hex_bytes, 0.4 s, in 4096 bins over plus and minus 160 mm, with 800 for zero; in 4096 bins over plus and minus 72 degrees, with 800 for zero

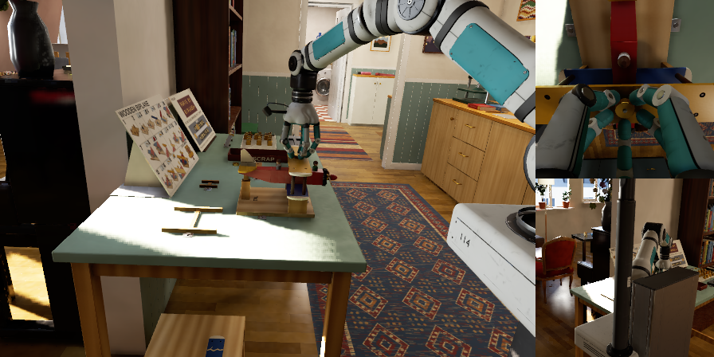R 102 290 1048, 0 100 0, 83 0 55, 30, tips 0 -23 147, 22 -7 146, 14 19 146, -14 19 147, -22 -7 147. Base. Camera 455, 1 34 94, 100 -4 0

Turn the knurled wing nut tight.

8017FF7F77FD7FB2FFCE9800800800800800800800800800800800800800800800800800800
